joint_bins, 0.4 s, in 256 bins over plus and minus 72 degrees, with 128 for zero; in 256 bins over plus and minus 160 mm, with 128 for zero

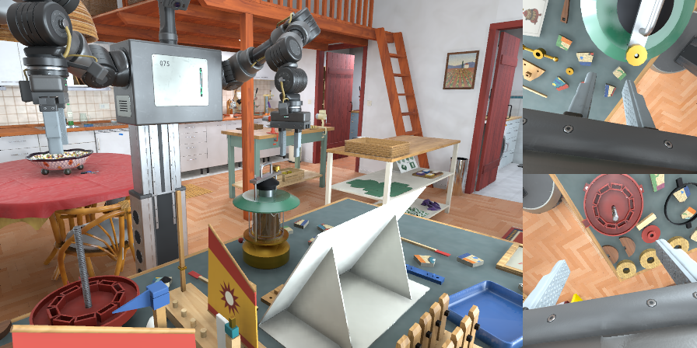R joints 134 54 -138 102 -75 22 -123, 480 -449 400, 0 0 -100, 96 -29 0, 110. L joints 114 9 -126 95 -57 21 -81, 544 134 317, 0 0 -100, -97 -26 0, 35. Torso joints 900. Base. Camera 1194 -589 490, -71 66 -24, 68 73 0

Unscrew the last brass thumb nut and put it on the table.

128 128 128 128 128 128 128 255 129 122 127 130 133 128 85 80 129 128 128 128
